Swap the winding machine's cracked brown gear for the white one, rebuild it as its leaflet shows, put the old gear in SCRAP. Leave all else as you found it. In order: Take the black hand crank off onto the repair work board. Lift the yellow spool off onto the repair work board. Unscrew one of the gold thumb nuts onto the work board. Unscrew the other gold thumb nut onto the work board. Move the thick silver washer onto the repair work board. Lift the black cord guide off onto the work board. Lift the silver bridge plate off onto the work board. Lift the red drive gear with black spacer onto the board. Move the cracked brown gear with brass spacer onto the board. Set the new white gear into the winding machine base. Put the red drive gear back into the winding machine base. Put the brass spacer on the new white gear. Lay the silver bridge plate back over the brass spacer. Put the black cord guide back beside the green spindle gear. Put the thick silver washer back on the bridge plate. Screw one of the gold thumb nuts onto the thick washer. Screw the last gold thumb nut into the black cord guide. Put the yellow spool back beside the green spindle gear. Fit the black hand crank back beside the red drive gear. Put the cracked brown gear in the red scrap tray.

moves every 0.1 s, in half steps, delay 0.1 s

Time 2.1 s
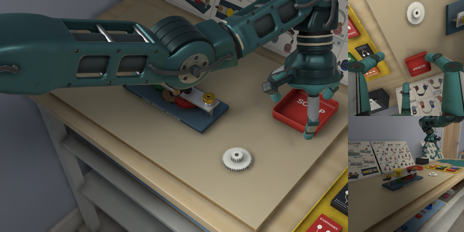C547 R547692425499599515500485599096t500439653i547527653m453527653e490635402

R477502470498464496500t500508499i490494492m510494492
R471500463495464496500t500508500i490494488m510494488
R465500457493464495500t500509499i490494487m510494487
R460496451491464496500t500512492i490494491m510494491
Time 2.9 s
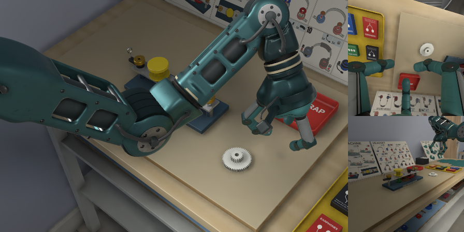C547 R533691407499600505450495586042t500465641i523513636m477513636e472659390

R477494474493488499500t500506499
R489498488t500500501i493496496m507496496
R496500497498498501500t500494501i499500500m501500500
Rt500500499
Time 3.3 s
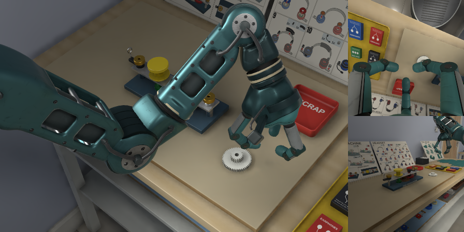C547 R528690401500600500441500581032t500474637i520512636m480512636e466664387

Rt500504499
hold
B500500505
B500500514
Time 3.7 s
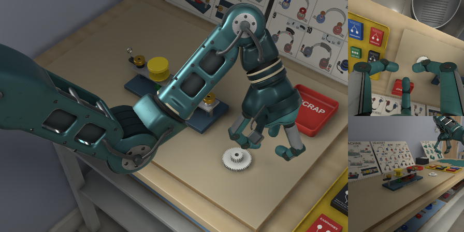C547 R528690401500600500440500580032t500475637i520512636m480512636e466664387

B500500525
B500500535
R499500503 B500500545
B500500554
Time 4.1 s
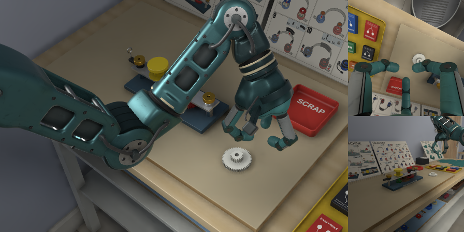C547 R524690408500600500436500576032t500475637i521512636m479512636e464664390

B500500561
R498500501 B500500567
B500500573
B500500578
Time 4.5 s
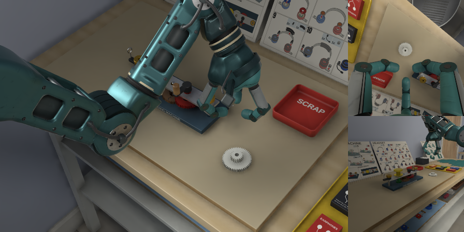C547 R512690426500600500423500564032t500475637i521512636m479512636e456664398

B500500582
B500500583
B500500584
B500500583
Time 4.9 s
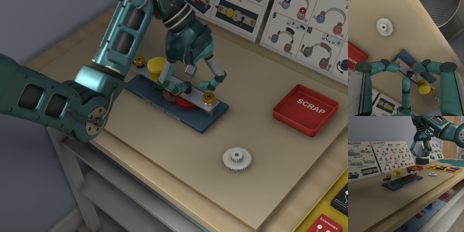C547 R491690446500600500410500545032t500475637i521512636m479512636e443664406

B500500581
B500500577
B500500573
B500500567
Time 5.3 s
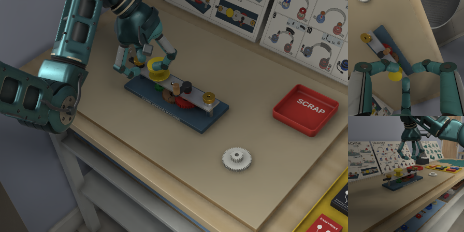C547 R466690461500600500403500522032t500475637i521512636m479512636e428664411

B500500560
B500500552
B500500543
B500500533
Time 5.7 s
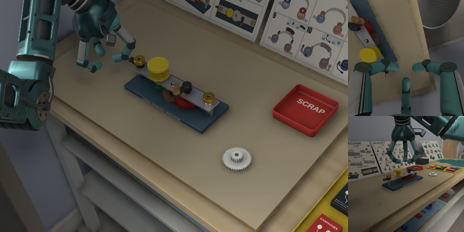C547 R445690468500600500400500505032t500475637i521512636m479512636e417664412

B500500523
R503500499 B500500514
B503500505
B515500500
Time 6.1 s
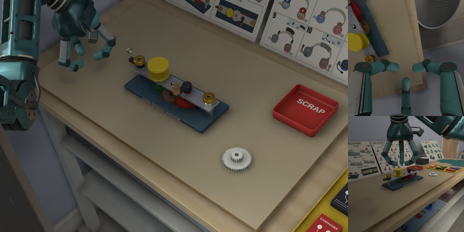C547 R436690470500600500400500497032t500475637i521512636m479512636e412664412

R501500503 B531500499
B545500499
B552500500
B551500500
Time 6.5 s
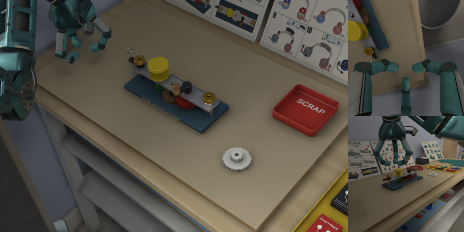C547 R432689479500600501400500497032t500475637i521512636m479512636e408664422

B542500500
B526500500
B510500498
B500500490
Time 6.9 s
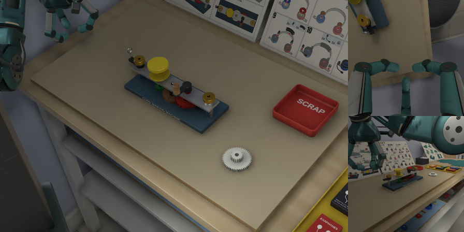C547 R424690497500600499400500497032t500475637i521512636m479512636e400664438

B498500476
B499500461
R501502503 B500500448
B500500438
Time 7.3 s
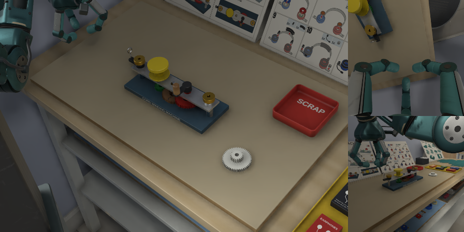C547 R432689494500600500400500503032t500475637i521512636m479512636e404664438

R503500499 B500500431
B500500426
B500500423
R500500500 B500500424
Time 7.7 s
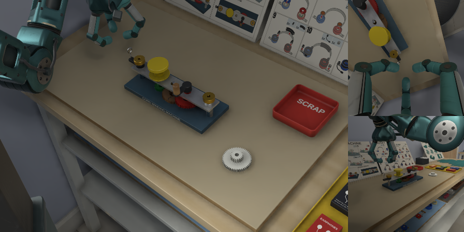C547 R455689487500600500403500522032t500475637i521512636m479512636e417664437

B500500428
B500500435
B500500443
B500500455
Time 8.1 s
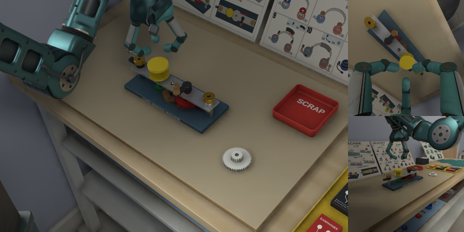C547 R478690473500600500409500542032t500475637i521512636m479512636e430664433

B500500468
R498500502 B500500483
R496500504
hold
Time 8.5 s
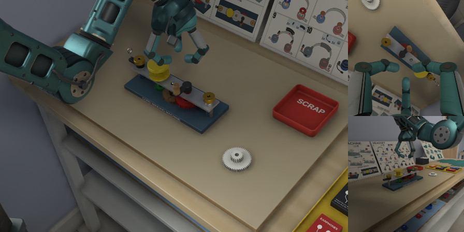C547 R487690465500600500414500551032t500475637i521512636m479512636e436664430

hold
hold
hold
E498500
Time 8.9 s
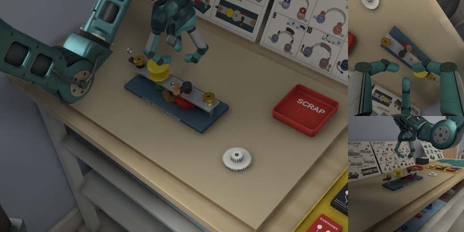C547 R487690466500600500414500551032t500475637i521512636m479512636e436664430

E482500
E452501
E417501
E389502
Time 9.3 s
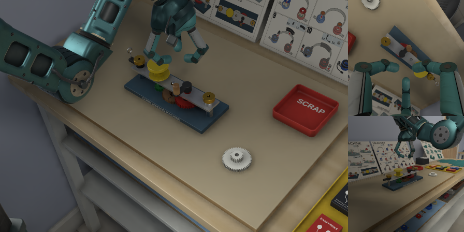C547 R487690466500600500414500551032t500475637i521512636m479512636e436664430

E376502
E381502
E404501
E439501
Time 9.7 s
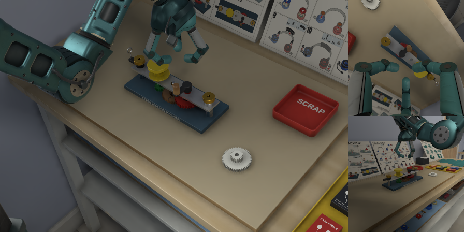C547 R487690466500600500414500551032t500475637i521512636m479512636e436664430

hold
hold
hold
hold
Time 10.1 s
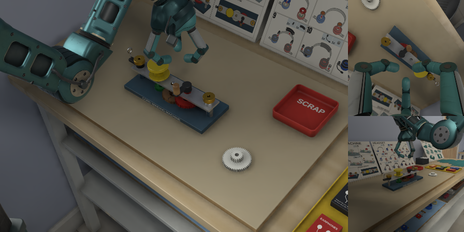C547 R487690466500600500414500551032t500475637i521512636m479512636e436664430

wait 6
R500502500e497496497
Re497490495
Re494484492
Re492478491
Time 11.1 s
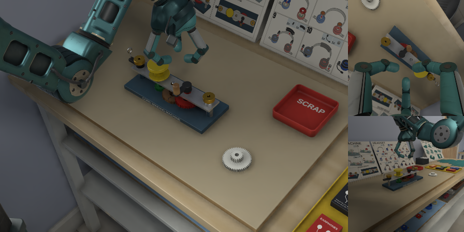C547 R487690466500600500414500551032t500475637i521512636m479512636e435663429

Re492474491
Re491470489
Re491468489
Re491466489
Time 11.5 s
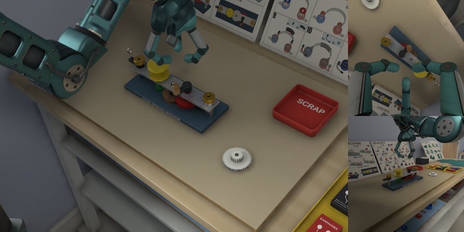C547 R487690466500600500414500551032t500475637i521512636m479512636e434658428

Re491466489
Re492466491
Re494468492
Re495470493
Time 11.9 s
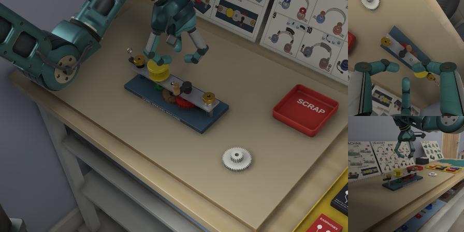C547 R487690466500600500414500551032t500475637i521512636m479512636e432650426

R500498500e497474495
Re495478496
hold
hold
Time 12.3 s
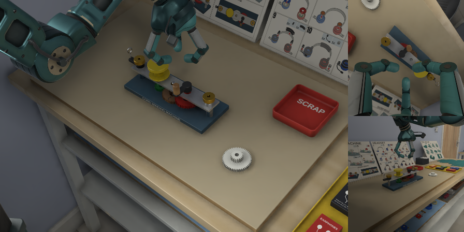C547 R487690466500600500414500551032t500475637i521512636m479512636e431645424

hold
hold
R500498500500502500500
R504506498500512500500
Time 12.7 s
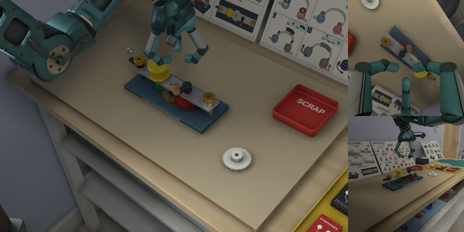C547 R487690466500600500414500551032t500475637i521512636m479512636e431644424

R507514495500524500500
R510518495500532500500
R510518495500534500500
R510518495500534500500
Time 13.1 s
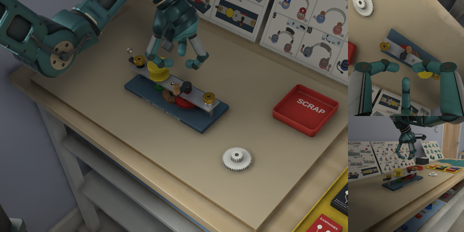C547 R488693465500600500425500566032t500475637i521512636m479512636e433643426

R508518494500534500500
R507518495500536500500
R505516497500536500500
R504514498498534499500
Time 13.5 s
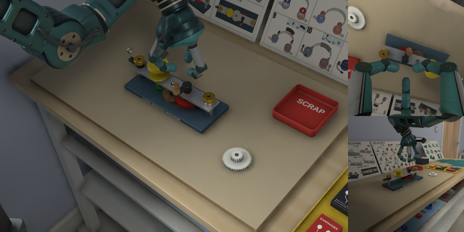C547 R490697464500600500444500583032t500475637i521512636m479512636e436641428

R501512498498534499500
R500510500500530500500
R500508500502524501500
R500504500500514500500
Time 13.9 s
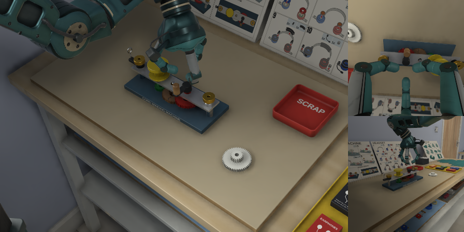C547 R490699464500600500464500593032t500475637i521512636m479512636e440638431

hold
hold
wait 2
R500516500
R500532500
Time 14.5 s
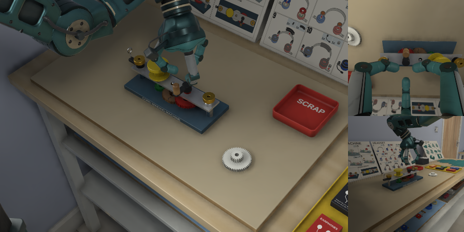C547 R490699464500600500468500595032t500475637i521512636m479512636e440637432

R500542500500502500500
R500542500
R500536500
R500526500
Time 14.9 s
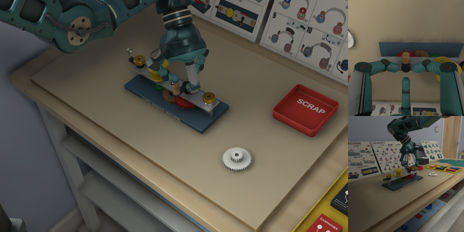C547 R490707464500600499469501595032t500475637i521512636m479512636e441636433

R500514500
hold
hold
Rt500503500i498499500m502499500
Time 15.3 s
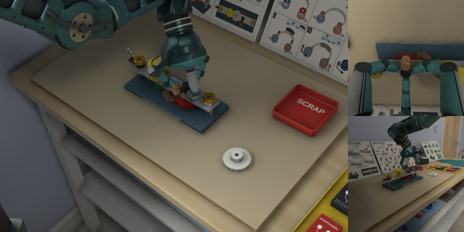C547 R490711464500600500469500595032t500475637i521512636m479512636e442635434

Rt500509500i493496500m507496500
Rt500502499i498499499m502499499
Rt500506496i491495495m509495495
Rt500503500i497498500m503498500
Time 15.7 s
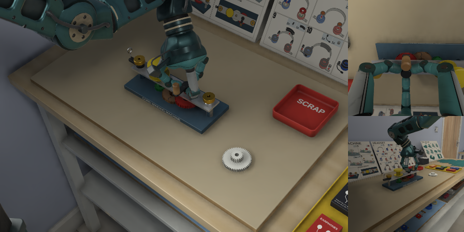C547 R490711464500600500469500595022t500480636i517510636m483510636e442635433

Rt500500501i500500501m500500501
Rt500503498i494497497m506497497
Rt500509493i486492489m514492489
Rt500513490i482489484m518489484
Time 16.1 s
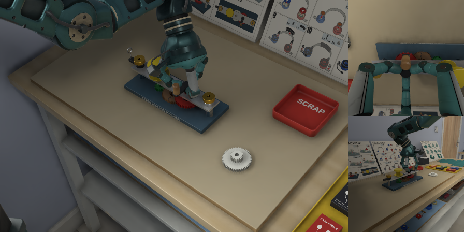C547 R490711464500600500469500595018t500482635i514508635m486508635e442635433

Ri483490485
R500500500t500512492i483490486
hold
hold
R500492500
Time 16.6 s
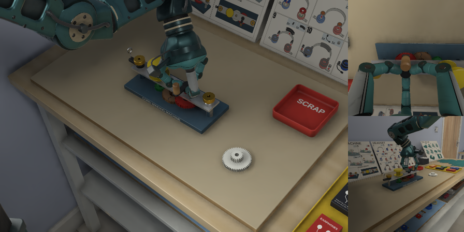C547 R490711464500600500469500595017t500483635i514508635m486508635e442635434

R500482500
R500476500
R500474497
R507464485503500500500
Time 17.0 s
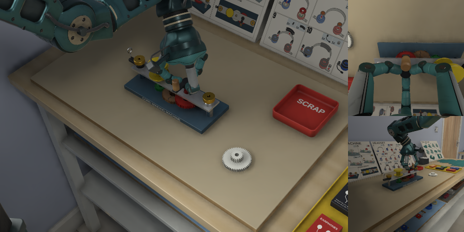C547 R490708464500600500469500595017t500483635i514508635m486508635e441636433

R516458466505500497500
R527478438508500494500
R538502416511500491500
R544522403512500489500
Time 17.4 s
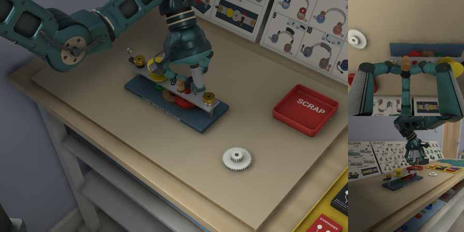C547 R494702455504600504469497595017t500483635i514508635m486508635e439641426

R544532403513500488500
R544538406512500486500
R544538406510500488500
R543538407510500488500
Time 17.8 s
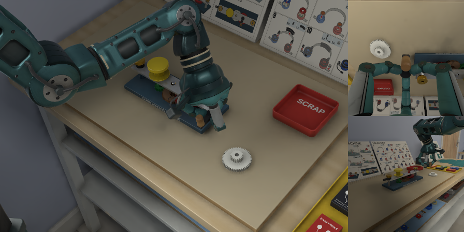C547 R504708435512598514468491594017t500483635i514508635m486508635e435647412

R543538407513500488500
R543538407513500488500
R540538410510500488500
R533538428508500491500
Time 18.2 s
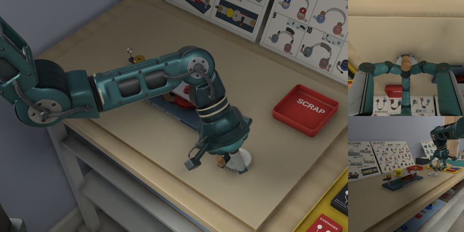C547 R513716416519595523467484593017t500483635i514508635m486508635e433649402

R523536449507502492500
R515530476
R508524494500500497500
R503514503
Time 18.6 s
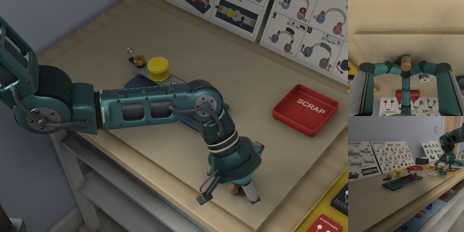C547 R518723407523593527467482593017t500483635i514508635m486508635e435649398

hold
hold
hold
Rt500506497i490495493m510494493
Rt500500501i499500500m501500500
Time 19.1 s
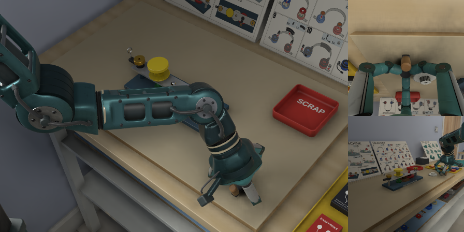C547 R518724407524594526467483593017t500483635i514508635m486508635e436648398

Rt500499500i501500500m499500500
Rt500498499i501501500m499501500
Rt500498499i502501499m499501499
Rt500497500i502501500m498501500
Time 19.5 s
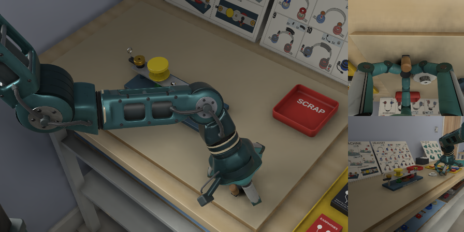C547 R518724407524594526467483593020t500481635i515509635m484509636e436648398

Rt500495501i505503501m495503500
Rt500497501m495503501
Rt500498501m497502501
Rt500499501i502501501
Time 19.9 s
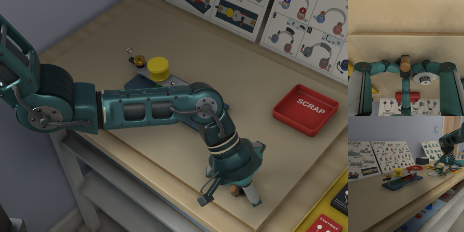C547 R518724407524594526467482593030t500476635i520511636m480512636e436648398

R500490497
R495474493
R491458495498496499500
R488446505496490499500
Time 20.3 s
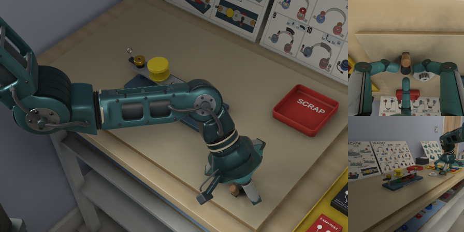C547 R517721406524594526466483593032t500475636i521512636m479512636e435649398

R480442530491480498500t500495500i505503500m495503500
R465444559489472498500t500490503i510506504m490506504
R452456583486468501500t500488508i511507508m489507508
R446470596485470503500t500492507
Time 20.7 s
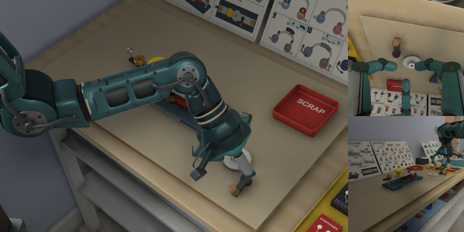C547 R512709414521595523452489587047t500468638i527516639m473516639e428651399

R442480601483470504500
R442482601485470505500
R444484599488472505500
R444484599488472505500
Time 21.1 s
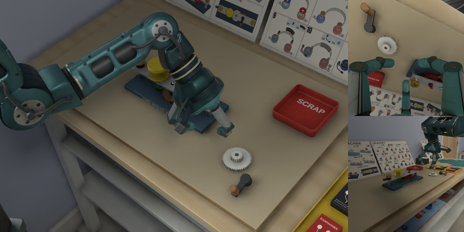C547 R500705435514598515435498576059t500463644i533519644m467519644e424651404

R444484599486472507500
R444484599488470508500t500499500
R444484599488470508500
R444484599489470509500
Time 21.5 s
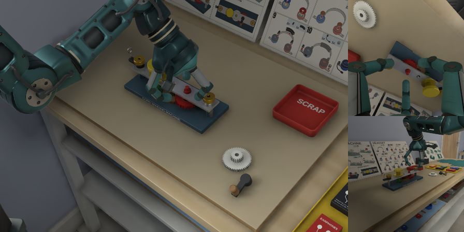C547 R488701455508599508420502560060t500462644i533519644m467519644e424650412

R446486596491472508500
R450492586491474508500
R461500567493478508500
R476508543498482506500
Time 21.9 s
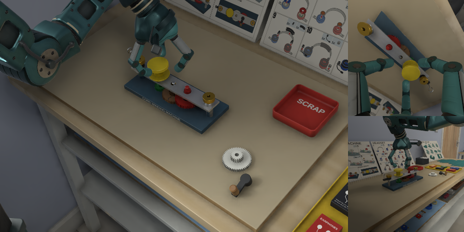C547 R476699474502600501410502543060t500462644i533519644m467519644e425646424

R487510521500490503500
R493504508500496500500
R499500502
hold
